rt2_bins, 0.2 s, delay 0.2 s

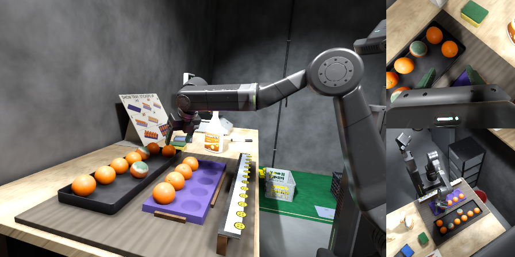R -79 -655 115, -31 -39 -87, -79 61 1, 76. Base. Camera 628 -317 319, -91 -36 -19, -37 93 5

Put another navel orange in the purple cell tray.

0 123 121 124 127 127 129 80 128 128 128
